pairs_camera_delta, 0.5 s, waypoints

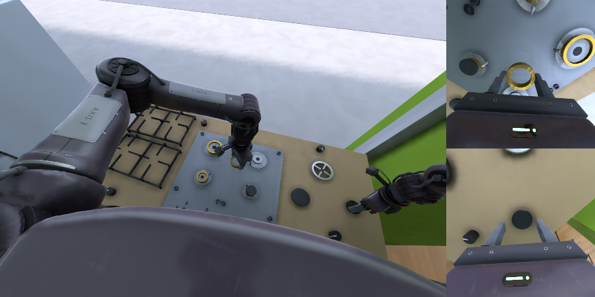R 531 219 594, 0 52 85, 90 -38 23, 68. L 62 52 656, -1 53 85, -39 -78 49, 59. Base. Head 10 58. Camera 1533, 0 -53 -85

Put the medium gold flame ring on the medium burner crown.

R: position x=+7 y=+4 z=+6 rotation rx=-0.1 ry=+0.4 rz=+0.1 | L: position x=+101 y=-18 z=+36 rotation rx=+0.4 ry=+0.3 rz=-0.1 grip=-5 | base forward=+0 left=+0 turn_left=+0.0 | head pan=+0.1 tilt=+0.0
